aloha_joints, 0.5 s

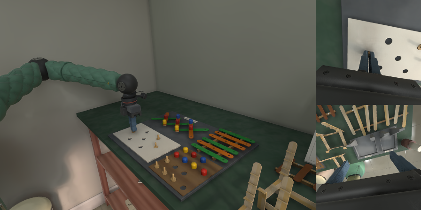R joints -19 123 23 104 120 -83 25, 679 -510 255, 0 0 -100, 0 -100 0, 110. L joints 111 63 -113 124 -85 81 -121, 625 303 33, 0 0 -100, 0 -100 0, 4. Torso joints 460. Base. Camera 309 -445 422, 49 80 -34, 83 -55 -9
[1.937, 1.101, -1.967, 2.173, -1.479, 1.420, -2.109, 0.04, -0.335, 2.150, 0.402, 1.817, 2.100, -1.445, 0.428, 1.00, 0.460, 0.000, 0.000, 0.000]

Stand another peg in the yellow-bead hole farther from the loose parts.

[1.946, 1.104, -1.955, 2.174, -1.467, 1.433, -2.110, 0.15, -0.335, 2.150, 0.402, 1.817, 2.100, -1.445, 0.428, 1.00, 0.460, 0.000, 0.000, 0.000]
